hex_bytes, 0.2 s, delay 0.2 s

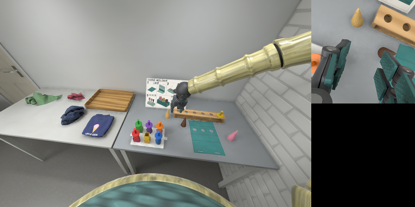R 149 522 533, 0 94 35, 100 1 -2, 50. Base. Camera 1570, 0 66 75, 100 0 0

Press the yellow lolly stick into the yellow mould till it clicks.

855A398AD7CF7FB8B18EA800800800
